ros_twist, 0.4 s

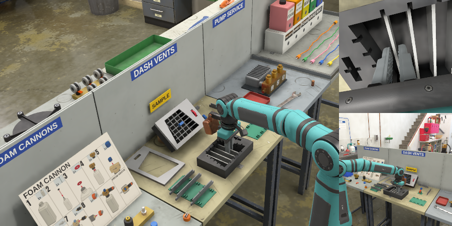R 579 -67 29, -1 0 -100, -24 97 1, 11. Camera -452 914 1234, 68 -46 -58, -60 -79 -8

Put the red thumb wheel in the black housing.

twist: {linear: {x: 0.005, y: -0.004, z: 0.063}, angular: {x: 0.00, y: 0.00, z: 0.00}}
gripper: {position: 0.011}
